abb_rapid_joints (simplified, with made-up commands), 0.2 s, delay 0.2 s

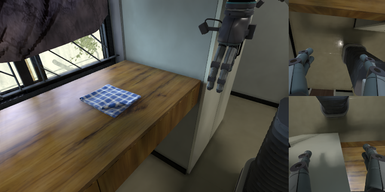R joints 145 20 -86 103 128 -97 -3, 489 21 1088, 0 0 -100, 0 100 0, 126, tips 0 -75 146, 12 74 147, -12 74 147. L joints 46 122 -9 114 -55 96 -72, 405 412 1053, 0 0 -100, 4 -100 0, 120, tips 0 69 146, 12 -68 147, -12 -68 147. Torso joints 116. Camera 310 869 1250, 54 -66 -53, -78 -62 -2
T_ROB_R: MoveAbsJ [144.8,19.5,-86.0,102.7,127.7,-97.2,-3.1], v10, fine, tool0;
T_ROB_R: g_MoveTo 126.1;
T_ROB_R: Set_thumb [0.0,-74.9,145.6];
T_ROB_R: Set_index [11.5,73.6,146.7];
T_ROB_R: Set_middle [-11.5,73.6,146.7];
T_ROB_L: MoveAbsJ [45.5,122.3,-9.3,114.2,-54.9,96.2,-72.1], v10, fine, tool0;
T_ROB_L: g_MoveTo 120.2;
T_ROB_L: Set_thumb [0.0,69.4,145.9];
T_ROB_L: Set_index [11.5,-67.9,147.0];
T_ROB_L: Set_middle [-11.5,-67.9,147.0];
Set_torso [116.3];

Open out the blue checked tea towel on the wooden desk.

T_ROB_R: MoveAbsJ [144.9,19.5,-85.9,102.6,127.8,-97.4,-3.1], v10, fine, tool0;
T_ROB_L: MoveAbsJ [23.3,125.4,-0.5,102.0,-54.7,86.9,-65.0], v500, fine, tool0;
T_ROB_L: g_MoveTo 91.2;
T_ROB_L: Set_thumb [0.0,57.7,145.8];
T_ROB_L: Set_index [11.5,-49.6,146.9];
T_ROB_L: Set_middle [-11.5,-49.6,146.9];
Set_torso [115.4];
